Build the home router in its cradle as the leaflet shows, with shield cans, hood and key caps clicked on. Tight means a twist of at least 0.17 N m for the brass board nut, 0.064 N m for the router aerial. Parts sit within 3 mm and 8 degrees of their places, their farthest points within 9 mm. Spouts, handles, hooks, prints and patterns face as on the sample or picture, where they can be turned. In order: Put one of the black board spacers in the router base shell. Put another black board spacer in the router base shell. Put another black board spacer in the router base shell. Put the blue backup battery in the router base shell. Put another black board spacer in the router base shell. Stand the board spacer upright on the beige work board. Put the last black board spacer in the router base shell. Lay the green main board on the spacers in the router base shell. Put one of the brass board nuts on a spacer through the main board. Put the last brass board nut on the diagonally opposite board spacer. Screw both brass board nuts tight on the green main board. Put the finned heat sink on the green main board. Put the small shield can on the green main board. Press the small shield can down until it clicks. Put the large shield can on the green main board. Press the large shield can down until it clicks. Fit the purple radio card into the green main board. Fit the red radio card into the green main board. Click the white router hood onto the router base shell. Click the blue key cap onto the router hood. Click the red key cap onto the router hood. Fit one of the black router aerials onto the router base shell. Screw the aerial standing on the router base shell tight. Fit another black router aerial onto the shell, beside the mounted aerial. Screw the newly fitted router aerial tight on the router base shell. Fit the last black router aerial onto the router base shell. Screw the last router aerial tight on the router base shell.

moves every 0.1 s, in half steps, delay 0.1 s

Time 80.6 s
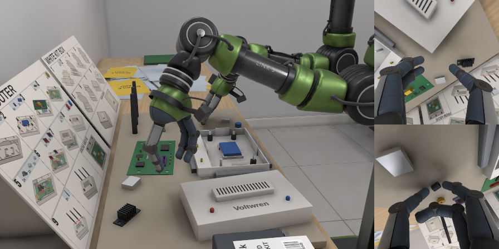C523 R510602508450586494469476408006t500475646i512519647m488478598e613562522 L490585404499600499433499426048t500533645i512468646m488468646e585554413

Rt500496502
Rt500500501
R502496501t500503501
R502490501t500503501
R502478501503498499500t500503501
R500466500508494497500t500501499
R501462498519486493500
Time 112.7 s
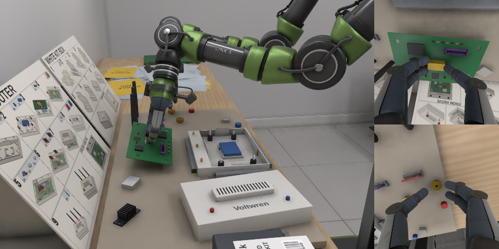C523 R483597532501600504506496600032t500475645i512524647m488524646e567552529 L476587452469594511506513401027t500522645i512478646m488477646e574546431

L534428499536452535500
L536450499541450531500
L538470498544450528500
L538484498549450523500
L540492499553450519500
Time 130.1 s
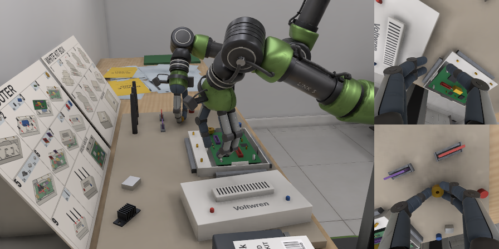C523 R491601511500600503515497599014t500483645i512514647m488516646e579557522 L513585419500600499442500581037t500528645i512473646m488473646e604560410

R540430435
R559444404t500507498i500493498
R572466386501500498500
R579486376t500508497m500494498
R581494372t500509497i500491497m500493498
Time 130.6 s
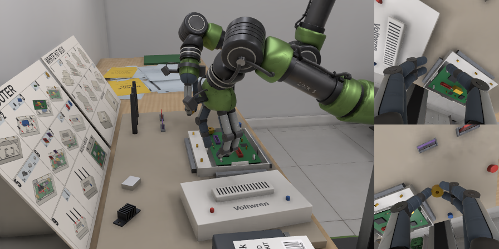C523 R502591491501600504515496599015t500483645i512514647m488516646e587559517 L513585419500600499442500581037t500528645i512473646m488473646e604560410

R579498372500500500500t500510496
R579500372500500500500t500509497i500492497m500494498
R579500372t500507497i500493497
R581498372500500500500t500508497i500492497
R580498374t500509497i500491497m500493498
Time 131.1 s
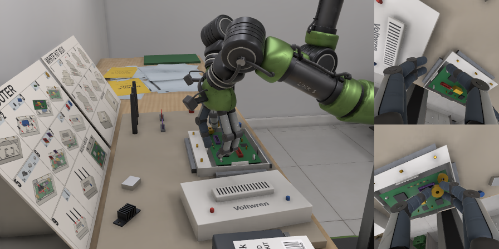C523 R520591464501600505515495599015t500483645i512514647m488516646e596561514 L513585419500600499442500581037t500528645i512473646m488473646e604560410

R579500376500500500500t500510496m500492497
R574502382
R566506394500500500500
R550512418i500490496
R536516444
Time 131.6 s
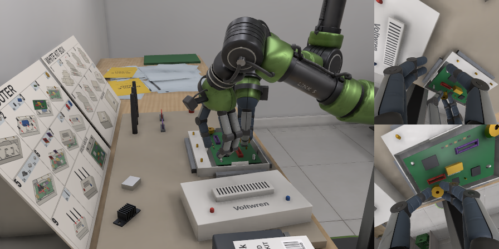C523 R535592439500600506515494599014t500484645i512514647m488516646e597561510 L513585419500600500442500581037t500528645i512473646m488473646e604560410

R520514472
R510506489t500506498i500493497m500495498
hold
hold
Ri500493498
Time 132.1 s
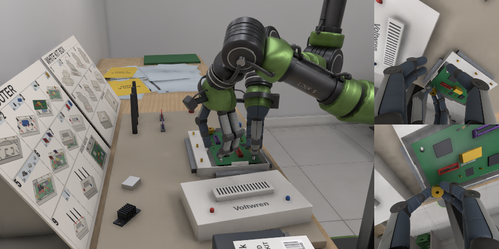C523 R537593436501600506515494599015t500483645i512514647m488516646e598561509 L513585419500600500442500581037t500528645i512473646m488473646e604560410

R501502503
R500506504
R502510505
R501510503
R502510501
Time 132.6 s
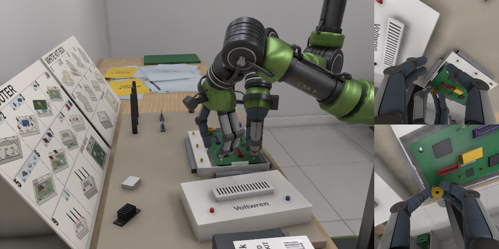C523 R537595436501600506515494599015t500483645i512514647m488516646e598561510 L513585419500600500442500581037t500528645i512473646m488473646e604560410

R502512501
R502512501
R502512501
hold
hold
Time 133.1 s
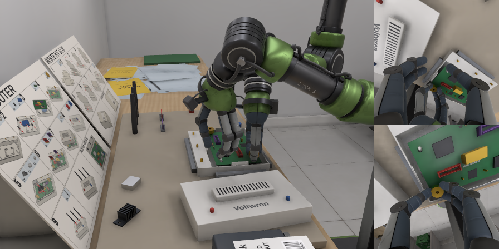C523 R537597436501600506515494599015t500483645i512514647m488516646e599561510 L513585419500600500442500581037t500528645i512473646m488473646e604560410

R502500501t500508498i500492497m500494498
Rt500506498i500493497
hold
Rt500505499i500494498m500496499 Lt500496500i500504500m500504500
Rt500502500i500498500m500499500 Lt500489500i500512500m500512500
Rt500499500i500501500m500501500 Lt500489500
Rt500498500i500502500m500502500 Li500507500
Rt500497500i500503500m500503500 Lt500497499i500503499m500503499
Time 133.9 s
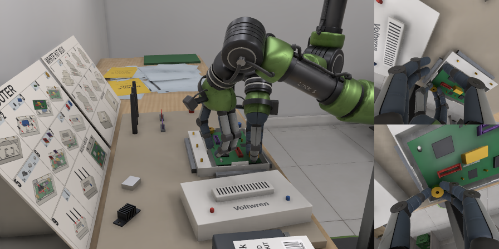C523 R537597436501600506515494599017t500482645i512515647m488517646e599561510 L513585419500600500442500581020t500519645i512482647m488482647e604560410

Lt500498500i500503500m500503500
Rt500499500 Lt500498500i500502500m500501500
Ri500504500 Lt500495498i500504499m500504499
Lt500500501i500501500m500501500
Rt500499500 Lt500497499i500503499m500503499
Lt500500501i500500501m500500501
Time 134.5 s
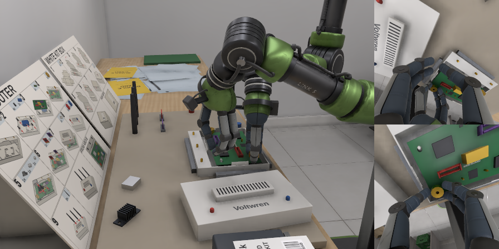C523 R537598436501600506515494599024t500479645i512520647m488520646e599561510 L513585419500600500442500581009t500514645i512488646m488487646e604560410

Lt500498500i500501500m500501500
Lt500501501i500500501m500500501
L502498501t500498499i500502499m500502499
Lt500501500i500500501m500500501
hold
R502496501 Lt500501501i500499500
R498482504
R496468509500496500500
R479464534498488499500 Lm500500499
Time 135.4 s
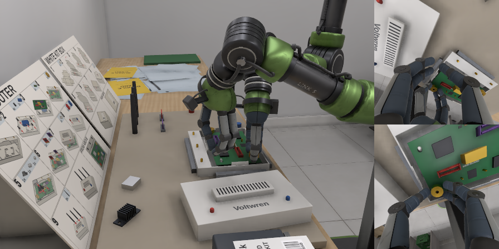C523 R537595436501600505515495599025t500479645i512521647m488520646e598561510 L513585419500600500442500581008t500513645i512488646m488488647e604560410

R464468562499476497500 L504500502500498500500
R447478588498466499500 L516502512500492500500
R439482599498460499500 L534504525500482500500
R436486607496458498500 L561506545498466499500
R436486607496458498500 L581508558498454499500
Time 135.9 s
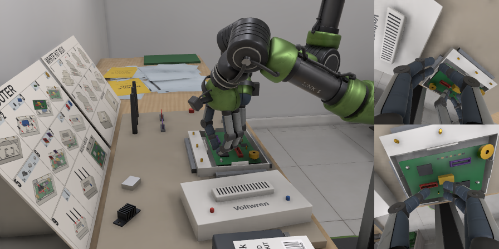C523 R527591451501600504494496600025t500479645i512521647m488520646e596561511 L516585421500600500437500578008t500513645i512488646m488488646e607561410

R439488604497458501500 L593512569498446499500
R444492593497462501500 L593514569498446499500
R456500574499470502500 L577518557500454500500
R469508552500480500500 L558520541500466500500
R484508528502488501500 L534514523500480500500
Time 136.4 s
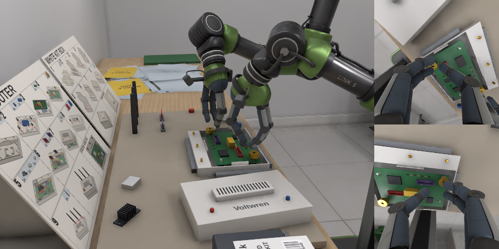C523 R514590472500600501466499594025t500479645i512521647m488520646e587559513 L535589435501600499412502548008t500513645i512488646m488488646e629562409

R492504512
hold
hold
hold
Rt500504500i500494499m500496500
Rt500505500
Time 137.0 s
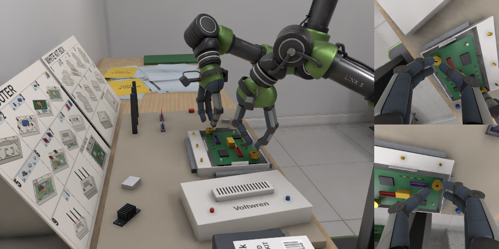C523 R513590473499600502464498593024t500479645i512521647m488520646e586559513 L537590437501600499410502544008t500513645i512488646m488488646e631561408

Ri500494499m500495500
Rt500505500i500495500m500495500
Rt500501500i500499500m500499500
Rt500504498i500497499m500497499 L502500501
Rt500502500i500499500m500498500
Rt500503499i500498499m500497499
Rt500506498i500495498m500495498
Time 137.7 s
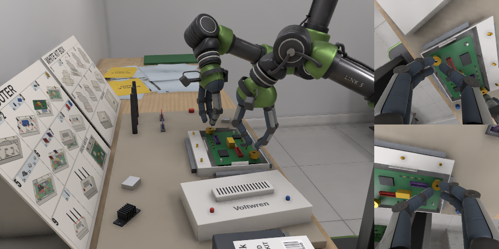C523 R513590473499600502464498593009t500487645i512513646m488513646e586559513 L537590437501600499410502544008t500513645i512488646m488488646e631562408

Rt500509496i500493497m500493497
R502500501i500494498
R502506501t500494503i500505502m500505502 L500508500
R503516499498500499500t500492504i500505503m500505503 L500518500503498499500
R503524499 L501528498
